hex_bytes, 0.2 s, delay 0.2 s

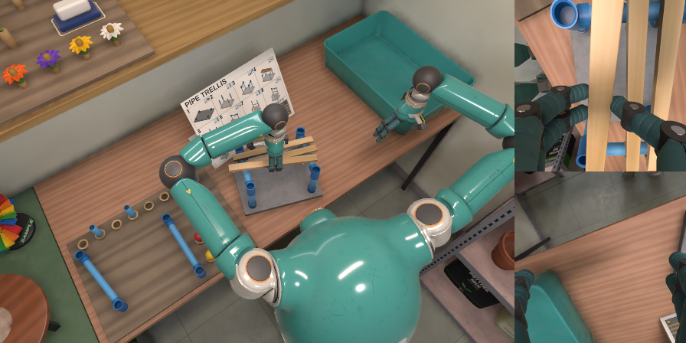R 431 995 692, 0 100 0, -96 0 -27, 126, tips 0 -75 146, 12 74 147, -12 74 147. L 24 1037 606, -1 100 -1, -15 1 99, 17, tips 0 17 145, 12 -17 146, -12 -17 146. Base. Camera 2093, -2 88 48, 100 3 0

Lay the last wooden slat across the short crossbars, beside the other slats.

8008008008008008000008008008008008008008008008007D180C88C7FF80179CFAC800800800800800800800800800800800800
